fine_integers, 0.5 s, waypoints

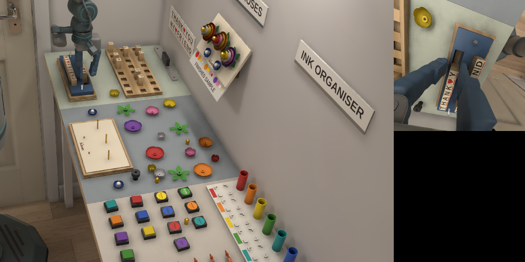R 463 9 905, -1 1 -100, -96 27 1, 26. Base. Camera -222 -1349 1886, 54 57 -62, 79 -60 13
46346,857,90512,18965,-24962,-215,2578,0,0,0

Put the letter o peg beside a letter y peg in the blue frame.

51969,-1087,93352,18962,-24956,-222,2578,16,0,-2
